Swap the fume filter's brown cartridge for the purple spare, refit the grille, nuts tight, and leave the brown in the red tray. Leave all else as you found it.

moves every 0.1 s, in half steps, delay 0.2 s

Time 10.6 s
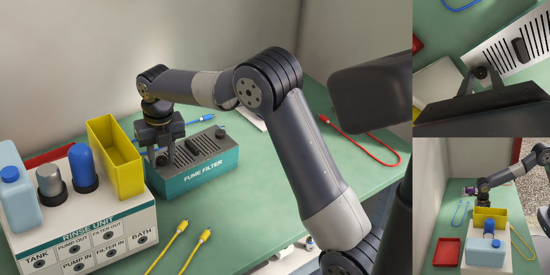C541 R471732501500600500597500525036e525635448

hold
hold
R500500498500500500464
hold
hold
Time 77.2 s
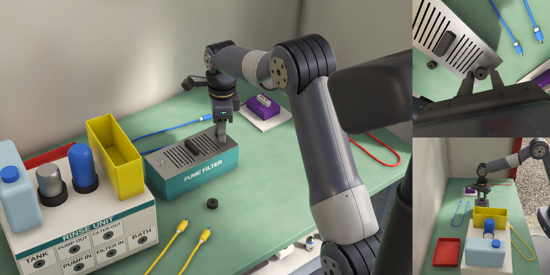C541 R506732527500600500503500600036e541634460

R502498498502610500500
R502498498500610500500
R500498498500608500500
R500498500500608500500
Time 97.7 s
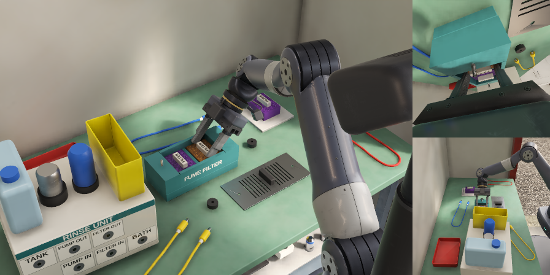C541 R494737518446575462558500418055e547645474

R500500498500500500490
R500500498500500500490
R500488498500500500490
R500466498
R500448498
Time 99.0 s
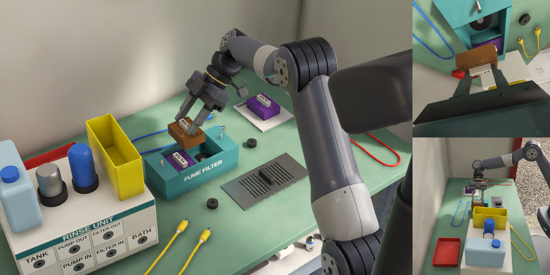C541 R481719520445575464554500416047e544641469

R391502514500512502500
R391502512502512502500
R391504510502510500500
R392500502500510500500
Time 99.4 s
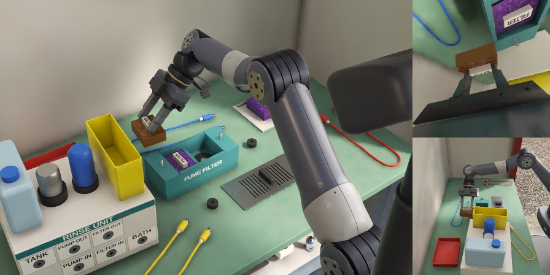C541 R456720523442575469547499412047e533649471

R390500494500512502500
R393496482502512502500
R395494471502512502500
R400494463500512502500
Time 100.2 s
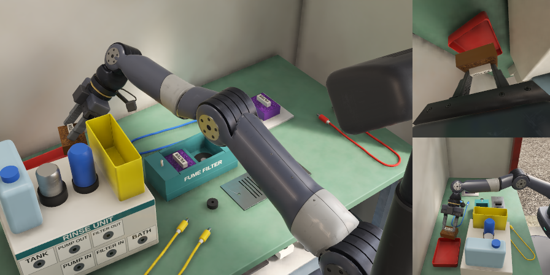C541 R410721514437575479532500405047e509670468

R486540491500506502500
R498524498
R504512500
hold
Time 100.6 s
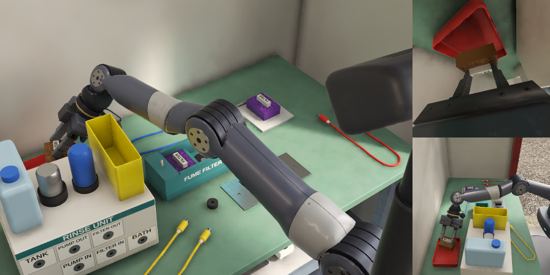C541 R403731511435574482527500404047e504675465

hold
R502498500
hold
hold
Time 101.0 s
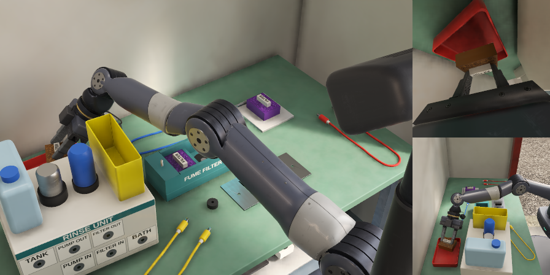C541 R403732511435574482527500404047e504675465

hold
R504520502
R504540506
R504544506
R504532504
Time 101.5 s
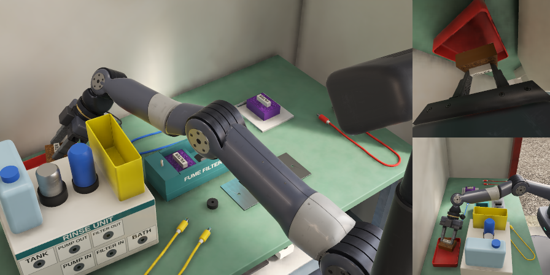C541 R403734511435574482527500404047e503677466

R502526500
R502520498
R502510498
hold
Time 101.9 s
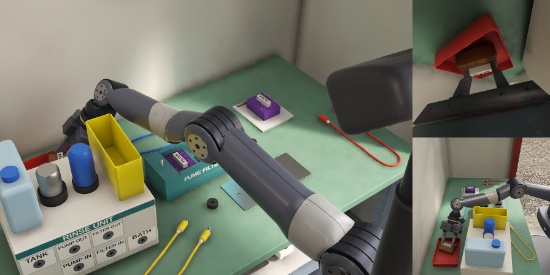C541 R403742512435574482527500404047e503681467

hold
R502506500500500500515
hold
hold
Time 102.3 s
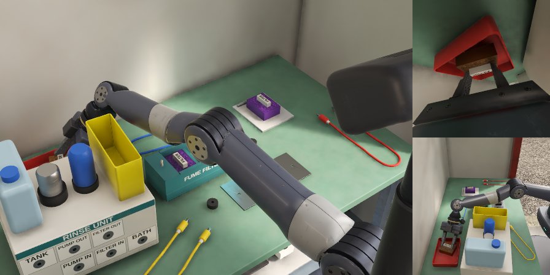C541 R403743512435574482527500404047e503682467

hold
R502490498
R502468498
R510444501
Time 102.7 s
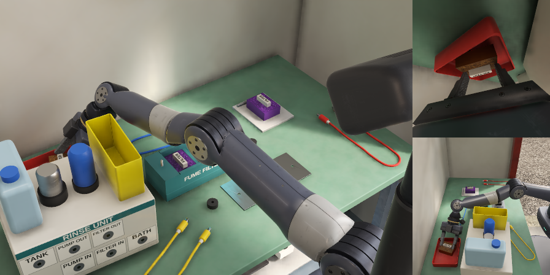C541 R403744512435574482527500404062e503682467

R524434507
R547440522502500500500
R576460536504498498500
R594476545510492499500
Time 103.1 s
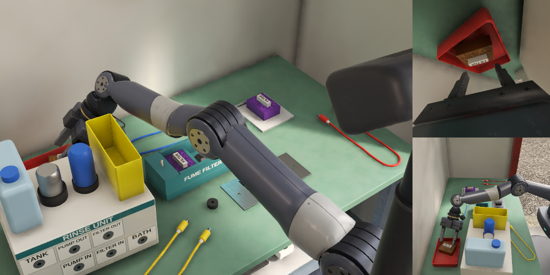C541 R405734513435574482527500404062e505676466

R594482545518482497500
R588486543524476495500
R582490538526474493500
R580492536526474493500
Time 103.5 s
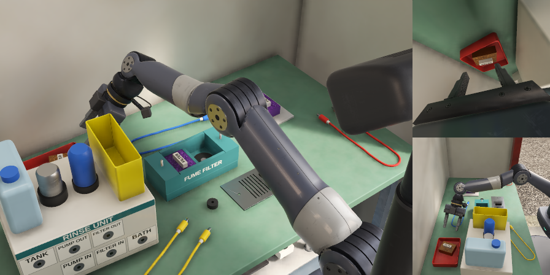C541 R423728522437576484533508406062e514664469

R578494536526474493500
R580496538526472493500
R580496536526472493500
R578498536524472491500
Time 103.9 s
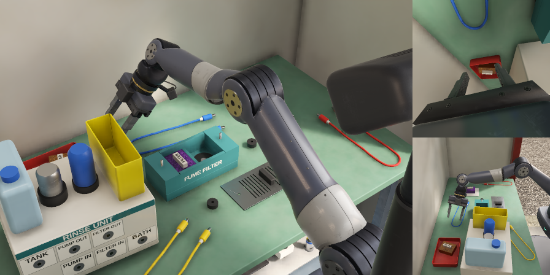C541 R440726530444582488552524418062e522657471

R578500536524472491500
R580502536524472491500
R580500534522470491500
R578500536520470491500
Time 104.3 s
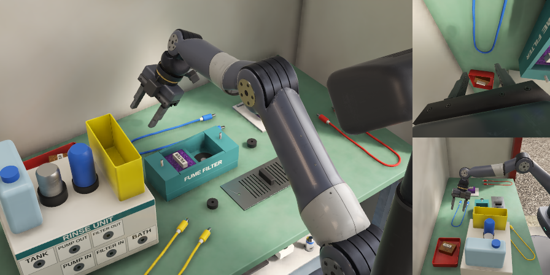C541 R458726539451587493569534436062e529654473

R578502536520470491500
R578500536523470489500
R580500536523470489500
R580500536521470489500
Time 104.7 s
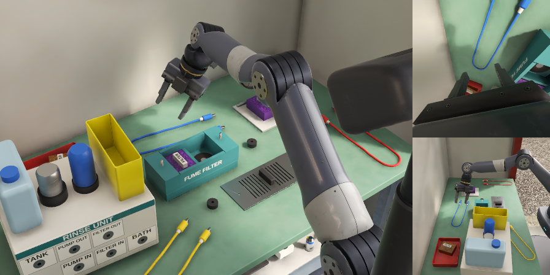C541 R475727547457590497583538460062e536652475

R578500536519468489500
R578498536519468487500
R580500536519468487500
R578498534517470487500
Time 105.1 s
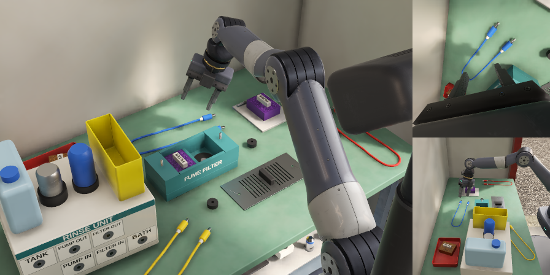C541 R492727555465594503593535487062e542651477

R578500534517468487500
R578500536515468487500
R580500536515468487500
R578500534515468487500
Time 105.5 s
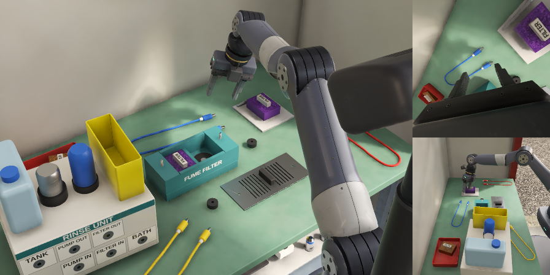C541 R509727563473596508596526514062e548652479

R578498534515468485500
R578500536513468485500
R574502534513468485500
R557510525511474487500
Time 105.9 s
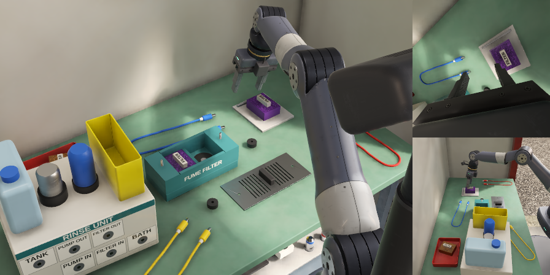C541 R527727572481597513591513539062e554654482

R531516514507484490500
R512520505504492494500
R504512500502496498500
R500504498
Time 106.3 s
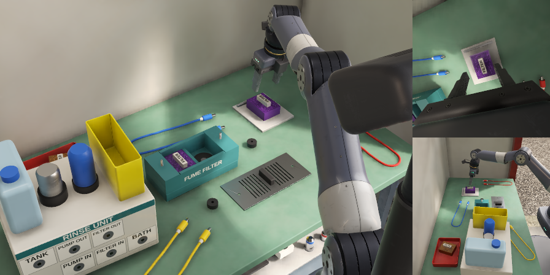C541 R538730577487598516582501557062e557658485

hold
hold
hold
hold
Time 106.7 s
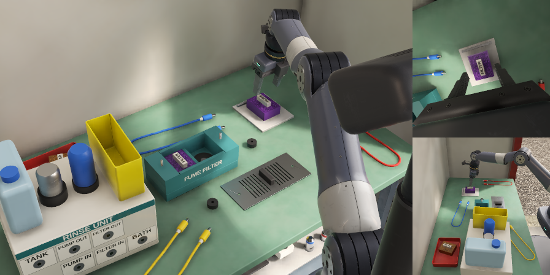C541 R539732578488598517581500558062e557658485

hold
R500496496
hold
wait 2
R498518498500500500470
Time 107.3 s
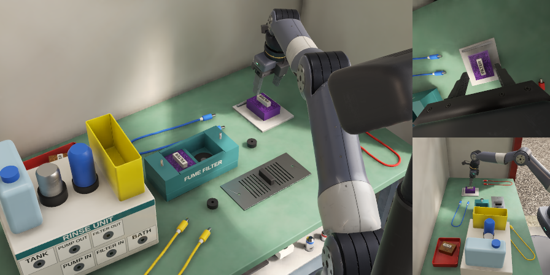C541 R539732577488598517581500558062e557658485

R496536498
R496540498
R498534498500498500500
R498530498
R500522498
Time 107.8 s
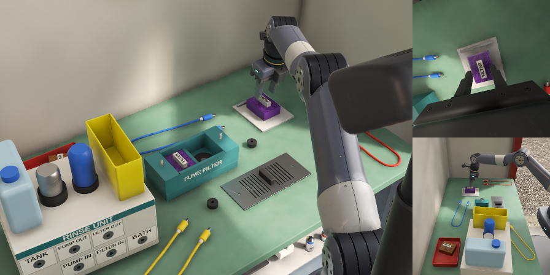C541 R538738577488598517581500558038e557660486

R500510498
hold
hold
R500498498500500500468
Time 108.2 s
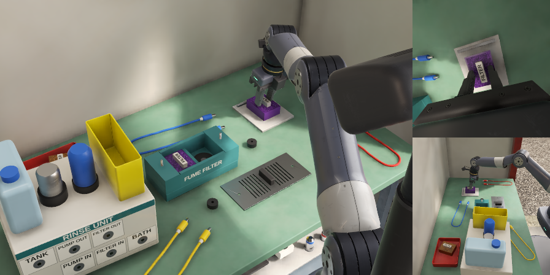C541 R538743577488598516581500559032e557662487

hold
hold
hold
hold
hold
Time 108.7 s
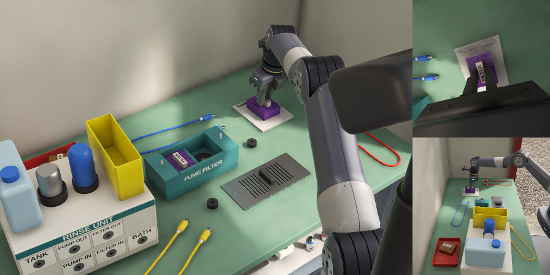C541 R538743577488598516581500559014e557662487

R502494498
R502472498
R500446498
R496420492
R489404481
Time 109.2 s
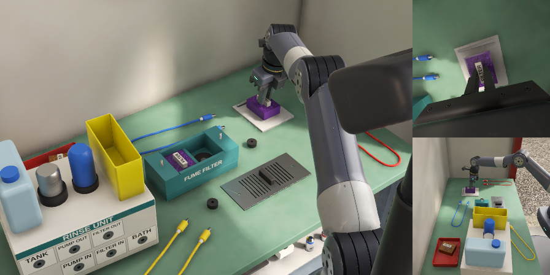C541 R538741577488598516581500559013e557661487

R472408460
R457424440
R446450423500502500500
R439472411
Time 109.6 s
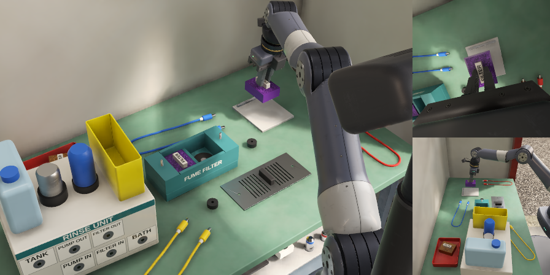C541 R535723573488598517581500559013e556651481

R437488407
R437492409
R435494406
R435496406500500500500
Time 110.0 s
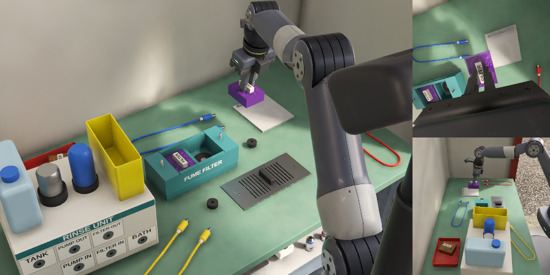C541 R522716555488598517582500558013e551636466

R435496408
R435496408
R440496413
R448500423
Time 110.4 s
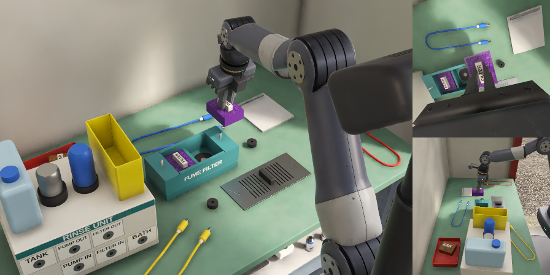C541 R507715535488598517582500558013e547628453

R467510448
R485520477
R498518494
R500510500
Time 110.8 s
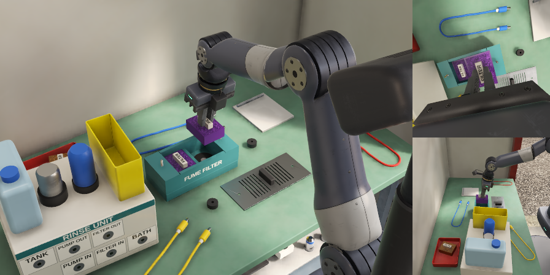C541 R496716519488598517582500558013e545624444

hold
hold
hold
hold
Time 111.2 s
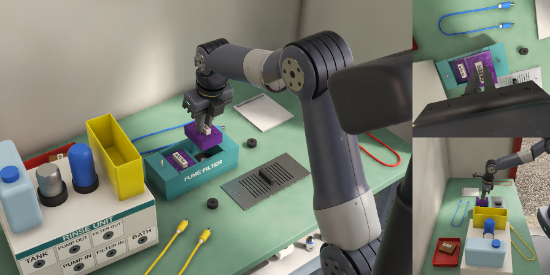C541 R495719519488598517582500558013e544624445

hold
R504498500
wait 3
R502518500
R504536502
R502538502
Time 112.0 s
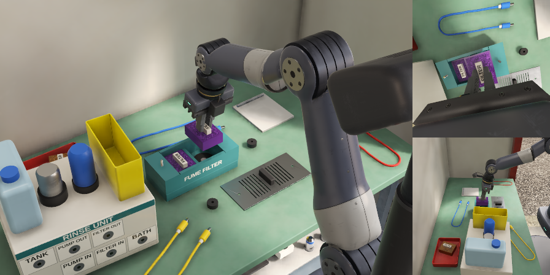C541 R496719519488598517582500558013e544624445

R502532500
R502530498
R502530498
R502532500
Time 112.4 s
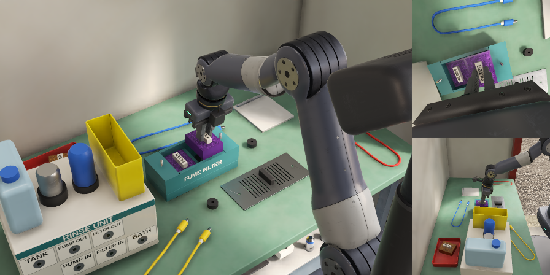C541 R496728519488598517581500558013e542626448

R502530500
R502528500
R502524500
R502514498
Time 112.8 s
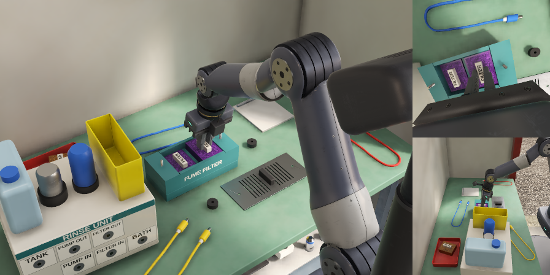C541 R496735519488598517581500558013e541628450

R502502498500500500500
hold
hold
R502500500500500500518
hold
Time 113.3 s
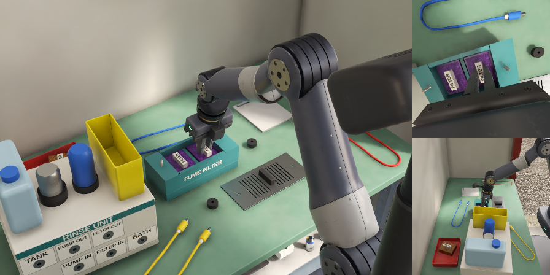C541 R496738519488598517581500558013e540629452

hold
hold
R502498498
hold
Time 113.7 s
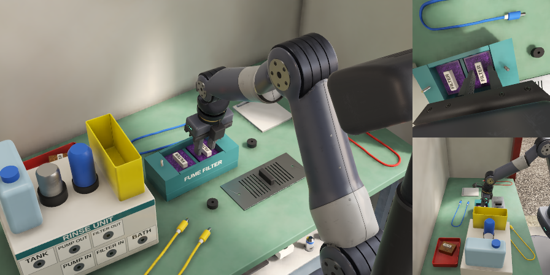C541 R496738519488598517581500558031e540630452

R502488500
R500468500
R502450498
R506442496498500500500
R528448491496500498500
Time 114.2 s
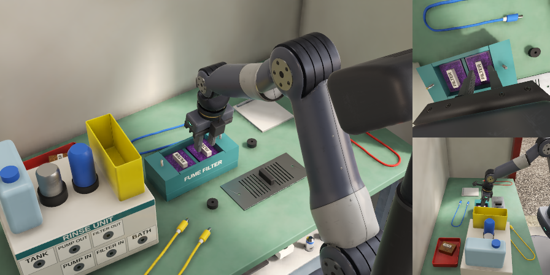C541 R496733519488598517581500558031e540629451

R561462483494500496500
R587476476492500494500
R597490475492500494500
R600500473492500494500
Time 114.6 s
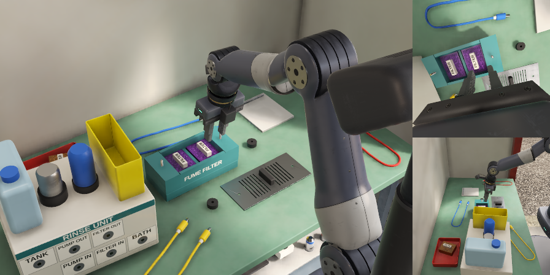C541 R505724517490599514581500558031e546624445

R600504471490500493500
R594522473490500493500
R575550480492500494500
R551568487492500494500
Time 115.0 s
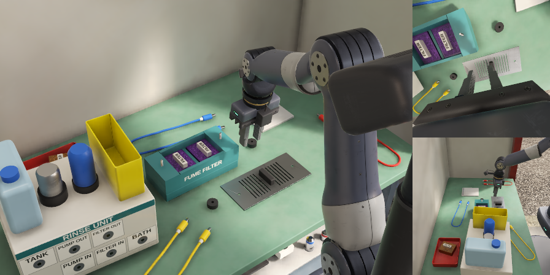C541 R527724511494600507581501558031e555620440

R524574491492500494500
R508562496494500494500
R502540498496500496500
R500522498
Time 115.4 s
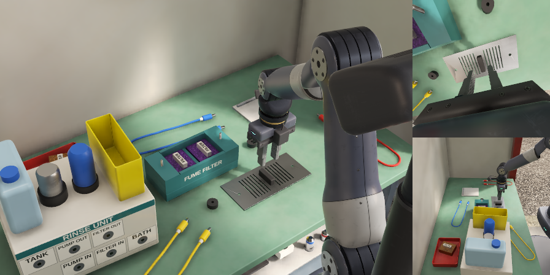C541 R536739508499600501581500558031e556622446

R500510500
R500504500
hold
hold
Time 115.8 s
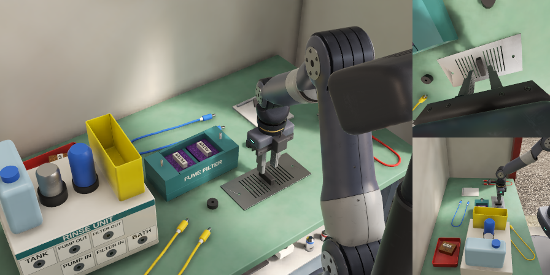C541 R536743508500600500581500558031e554625451

hold
R502520498
R502542498500502500500
R500544498
R500532498
